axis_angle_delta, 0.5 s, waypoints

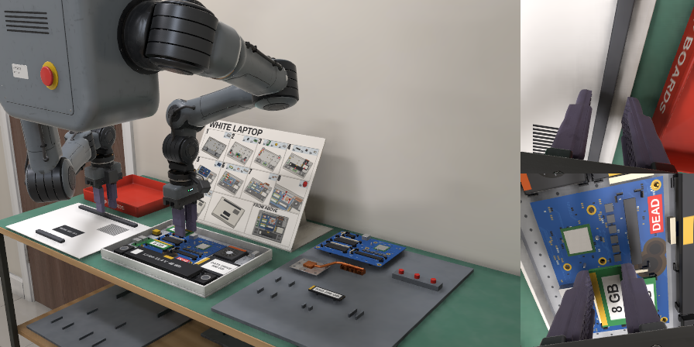R 321 79 67, 0 0 -100, -100 -3 0, 29. L 345 433 43, 0 0 -100, 100 1 0, 31. Base. Camera -691 -1025 671, 73 62 -30, 64 -77 -2

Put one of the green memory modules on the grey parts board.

right position: -2.5 -18.6 0.5; rotation: 0.04 0.06 -1.00 0.5; gripper: 0.0
left position: 0.0 0.0 0.0
base: 0.0 0.0 0.0
